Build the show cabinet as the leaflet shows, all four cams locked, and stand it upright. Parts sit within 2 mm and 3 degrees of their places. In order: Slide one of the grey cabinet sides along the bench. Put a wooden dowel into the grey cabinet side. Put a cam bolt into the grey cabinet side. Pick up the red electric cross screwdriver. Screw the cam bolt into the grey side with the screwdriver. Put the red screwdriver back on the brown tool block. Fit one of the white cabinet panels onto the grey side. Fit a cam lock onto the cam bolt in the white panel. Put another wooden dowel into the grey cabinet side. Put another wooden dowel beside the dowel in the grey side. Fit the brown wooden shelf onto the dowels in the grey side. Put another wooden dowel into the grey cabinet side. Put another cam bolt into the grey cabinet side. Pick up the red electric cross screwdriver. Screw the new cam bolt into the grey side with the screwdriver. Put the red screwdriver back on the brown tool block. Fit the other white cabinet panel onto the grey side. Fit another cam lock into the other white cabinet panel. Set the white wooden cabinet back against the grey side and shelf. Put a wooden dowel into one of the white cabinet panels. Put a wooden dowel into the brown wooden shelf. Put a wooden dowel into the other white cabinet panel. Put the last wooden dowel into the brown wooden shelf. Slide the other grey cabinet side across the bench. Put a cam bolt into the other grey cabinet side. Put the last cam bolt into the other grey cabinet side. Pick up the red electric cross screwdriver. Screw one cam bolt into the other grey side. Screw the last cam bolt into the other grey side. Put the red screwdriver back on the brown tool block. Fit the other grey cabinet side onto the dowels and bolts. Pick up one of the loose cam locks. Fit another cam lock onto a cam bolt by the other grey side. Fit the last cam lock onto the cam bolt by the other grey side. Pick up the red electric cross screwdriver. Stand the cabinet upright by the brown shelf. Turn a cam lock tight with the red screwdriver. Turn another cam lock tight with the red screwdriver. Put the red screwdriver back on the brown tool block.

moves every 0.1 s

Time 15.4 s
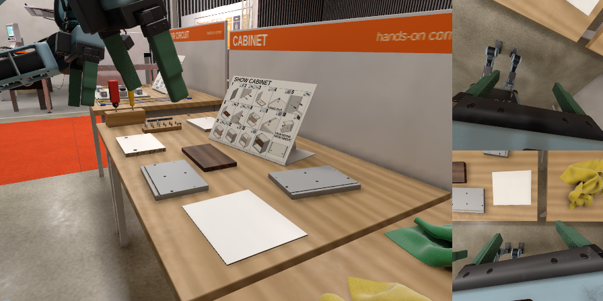C519 R476515345526594522564500424110e451502267 L430528386490596473560485422110e394505459

L489492475482489511500e498506507
L488489474482488513500e497506508
L488485473481487516500e498505506
L490480473479485519500e498508507
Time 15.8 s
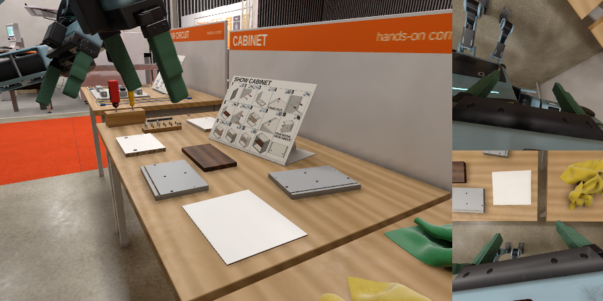C519 R476515345526594522564500424110e451502267 L425522374479579442579479442110e393507462

L492475474479484522500e497508508
L493470476478483525500e497508508
L496465478478482528500e496508509
L501462483478482531500e496511510
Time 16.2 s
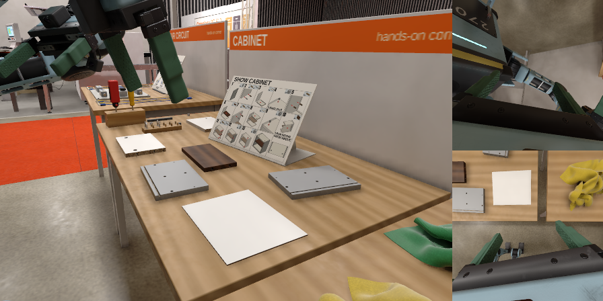C519 R476515345526594522564500424110e452503267 L423509363474546415595499470110e391510466

L507458487478482534500e497510509
L513457492478482537500e496510509
L521457498478483540500e494511511
L528458505478483543500e495510509
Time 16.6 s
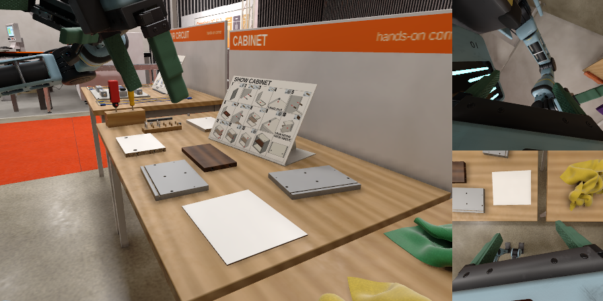C519 R476515345526594522564500424110e451502267 L430490361485503401588546488110e390514469

L535463512478484546500e495512509
L540469518477485548500e494511510
L548479524477486551500
L553488529477487552500
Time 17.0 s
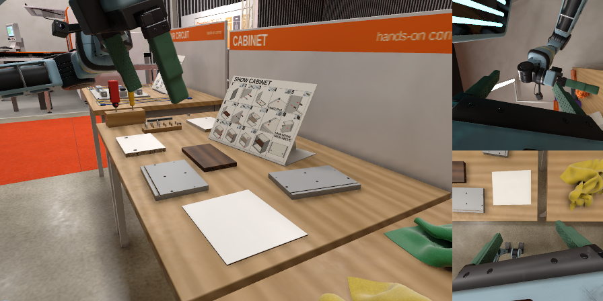C519 R476515345526594522564500424110e451502267 L448479370518470406538590478110e387518473

L555498534477487552500
L556510538476487553500
L556521541475487554500
L554531544475487554500
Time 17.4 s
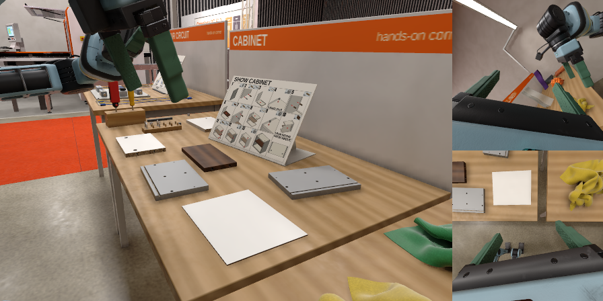C519 R476515345526594522565500424110e451502267 L472484387560470426473580446110e384522477

L550540546474486553500
L544547549473483551500
L537551550473481549500e494503506
L529553552472480547500e495498505
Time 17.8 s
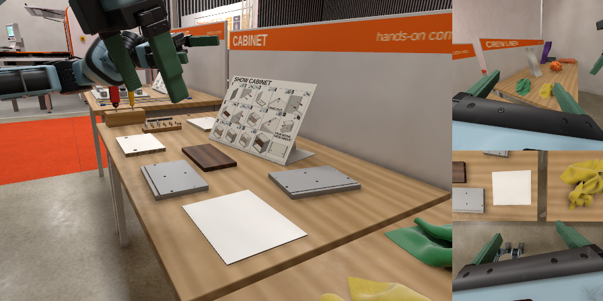C519 R476515345526594522564500424110e451502267 L488502405586497448451527417110e382523480

L521551553472478544500e497496503
L513550551473476541500e498495502
L505547550474474537500e498494502
L498544548476473534500e496493503
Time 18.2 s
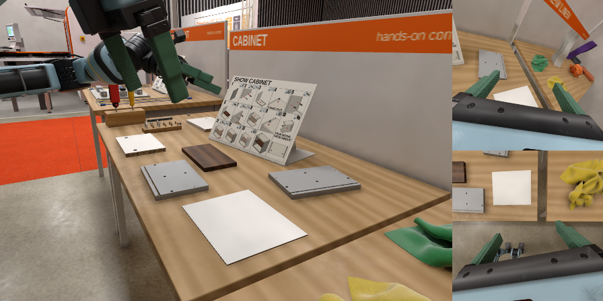C519 R476515345526594522564500424110e451503267 L493524427590535473485466407110e380522481

L492540545477472531500e497492502
L486537542478471529500e499493501
L482533539480470528500e498495501
L478529536482471526500e498495501
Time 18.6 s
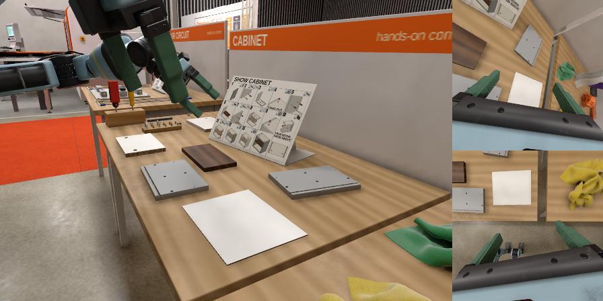C519 R476515345526594522564500424110e451502267 L487542447571570494549444434110e378519482

L475525531484471523500e499495501
L473522528486472522500e498493501
L472519525487473521500
L472512522489474518500
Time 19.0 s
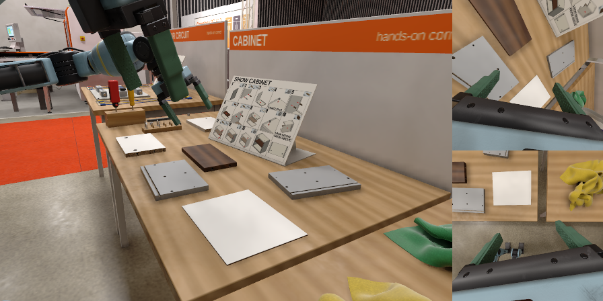C519 R476515345526594522565500424110e451502267 L476549458550587501582453469110e377517483

L472513518490475518500
L473509516492477517500
L475506513494479515500e499494500
L476505512495480513500e498493501
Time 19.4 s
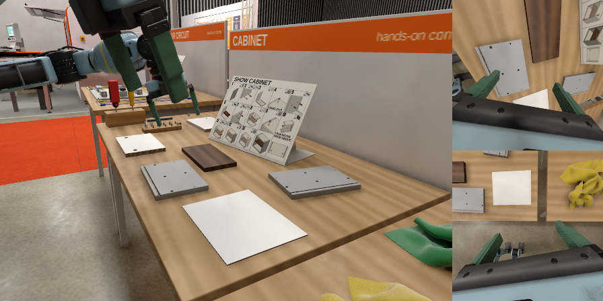C519 R476515345526594522564500424110e451502267 L463554465524597503597476509110e376516483

L477503510496482512500
L479501509496484511500
L482501507497487510500
L485500506498489509500
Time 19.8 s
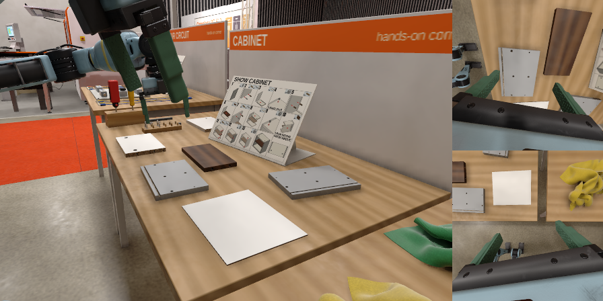C519 R476515345526594522564500424110e451502266 L454555469508600501594492532110e375515484

L488499504499491507500
L490499503499493505500
L492500502499494504500
L495500502499496503500
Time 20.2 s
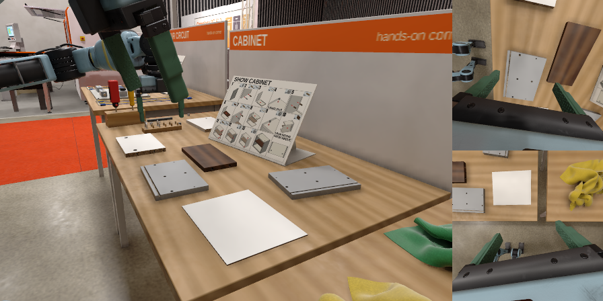C519 R476515345526594522564500424110e451502266 L450554470501600500591499542110e375514484

hold
hold
hold
hold
L500507500501500500496
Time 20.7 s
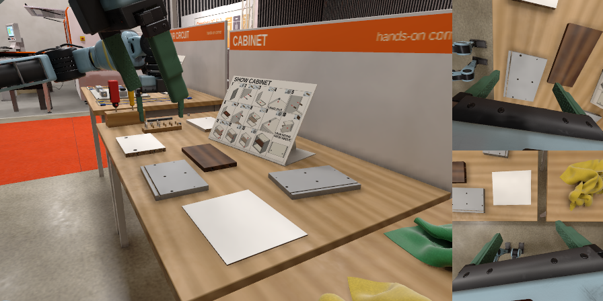C519 R476515345526594522564500424110e451502266 L450554470500600500591500542108e375514484

L500515500
L500528500
L500539500
L500546500e497518504
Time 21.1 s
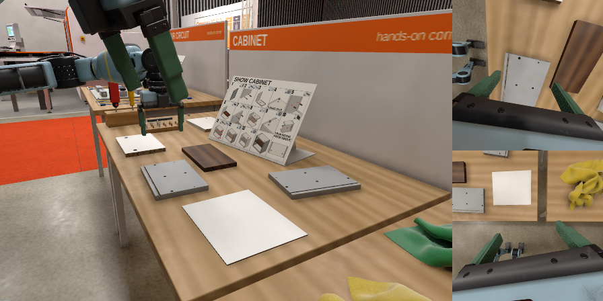C519 R476515345526594522564500424110e451502266 L450568470500600500591500542106e375520485

L500544501e498517503
L500532500
L500520500
L500509500
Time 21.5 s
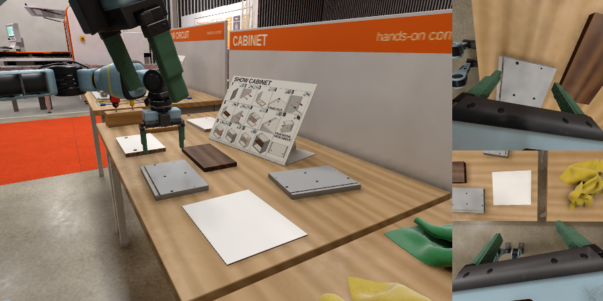C519 R476515345526594522564500424110e451502267 L450580470500600500591500542106e374526486

hold
hold
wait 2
L500511500
L500522499500499501500
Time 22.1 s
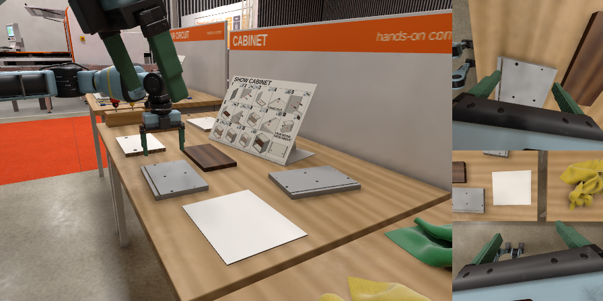C519 R476515345526594522564500424110e451502267 L450584470500600500591500542106e374527486

L500529498
L501528499
L500523499
L500515499
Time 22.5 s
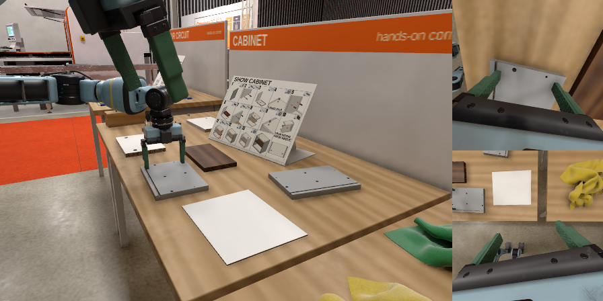C519 R476515345526594522564500424110e451502267 L450593470500600500590500543106e375533485

L500510499
hold
hold
L498510501500504500500
L496510502500508500500
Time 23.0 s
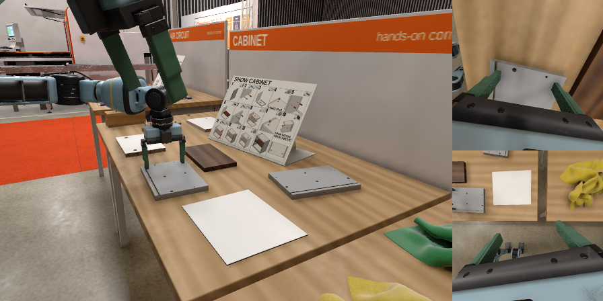C519 R476515345526594522564500424110e451502267 L450593469500600500591500541106e375533485

L492510506501514500500e492500506
L489510509501520500500
L487510509500524500500
L487510507501525500500
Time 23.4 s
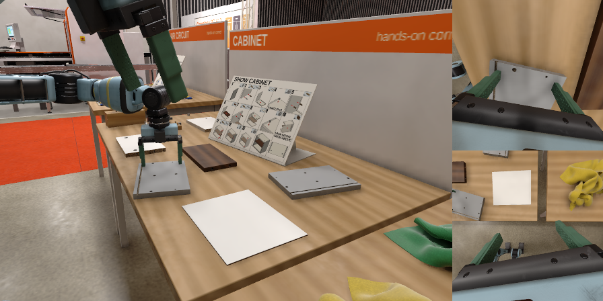C519 R476515344526594522564500424110e451502267 L447593471500600500598500521106e371532488

L488510506501526500500
L490510505501526500500
L494510504500526500500
L500510502500526500500e500500500
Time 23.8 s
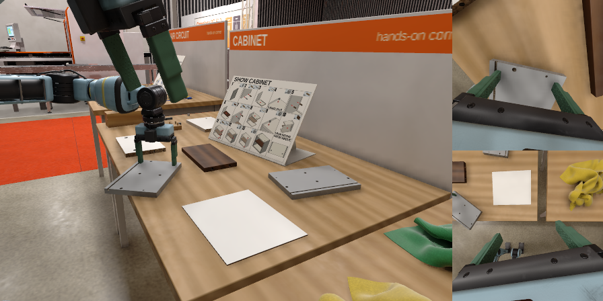C519 R476515344526594522565500424110e451502267 L443593473500600500598500479106e368533490

L508510501501526500500
L513510499501525500500
L515510497500526500500
L515510496500526500500
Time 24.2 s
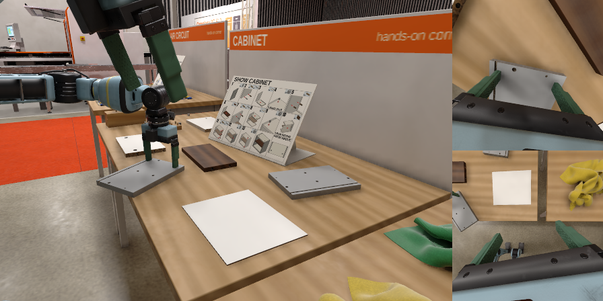C519 R476515345526594522564500424110e451502267 L447593473500600500583500445106e372532487

L514510495501526500500
L514510494501526500500
L512510492500526501500
L511510491500526501500e511501490
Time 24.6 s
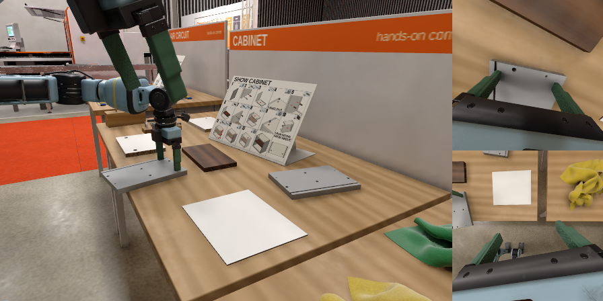C519 R476515345526594522564500424110e451502267 L453593471500600500561500421106e377532483

L509510490501526500500
L508510490501524500500
L506510492501518501500
L504510495501512501500
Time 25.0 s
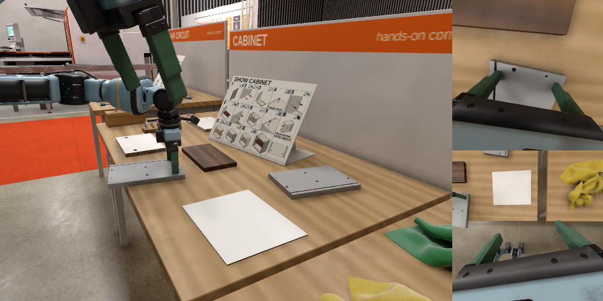C519 R476515345526594522564500424110e451502267 L457593467501600500529500404106e381532480

hold
hold
hold
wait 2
L499510498501505500500
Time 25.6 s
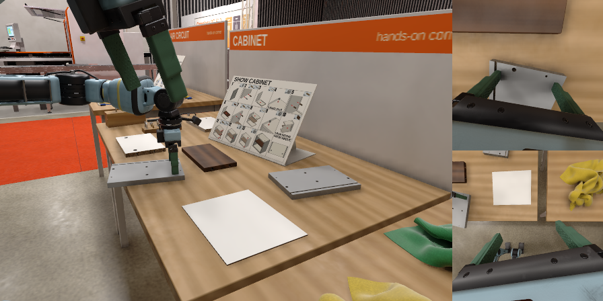C519 R476515345526594522564500424110e451502267 L458593466501600500525500403106e381532480

L499510495501509500500
L500510492501515501500
L500510490501521501500
L499510488501525501500
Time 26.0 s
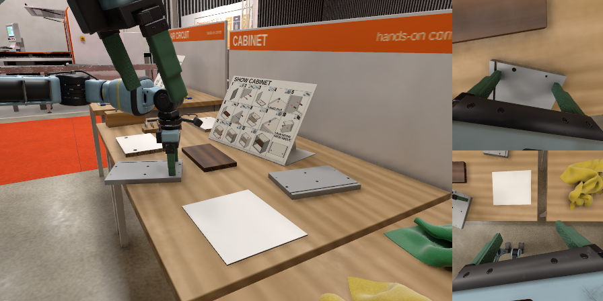C519 R476515345526594522564500424110e451502267 L458593463501600500505500400106e382532479

L497510488501526501500e502501498
L496511488501526501500e501500499
L495511488501527501500
L493511488501527500500
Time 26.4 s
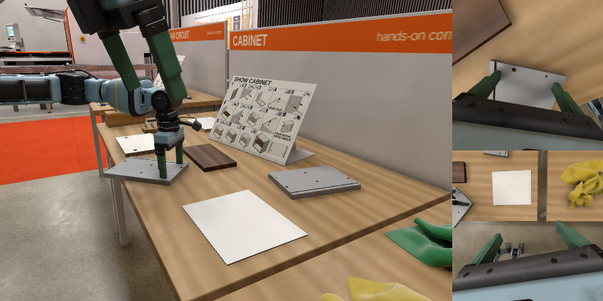C519 R476515344526594522564500424110e451502267 L457593458501600499468500405106e382531479

L492511489501527500500
L490511490501526501500
L488511491502526501500
L487511492501527500500
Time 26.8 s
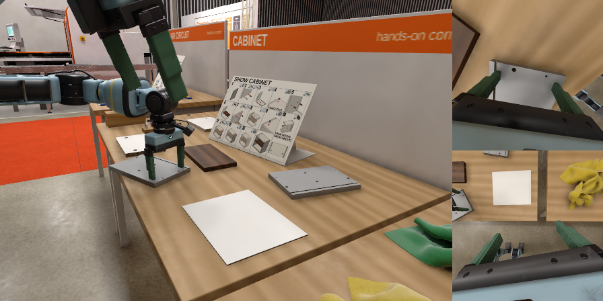C519 R476515345526594522564500424110e451502267 L454593454500600499436500423106e381532480

L486511494501527500500e491500508
L486511495501525500500
L486511496501523500500
L488511497501518499500
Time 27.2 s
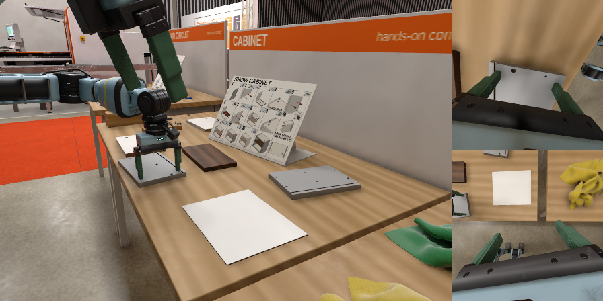C519 R476515344526594522564500424110e451502267 L450593451500600499415500448106e378531482

L491511499501512499500
L495511500501506499500
L497511501501503499500
hold
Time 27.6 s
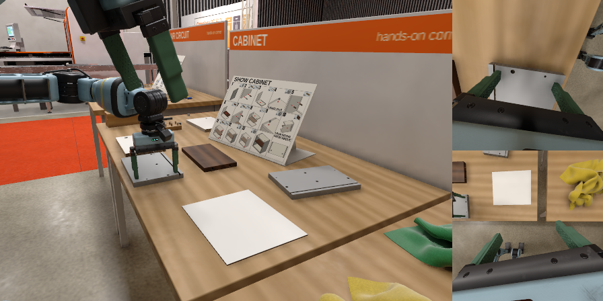C519 R476515344526594522564500424110e451502267 L447593450500600499408500460105e377531483

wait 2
L498505501
L498498501
L498486501
L500474501
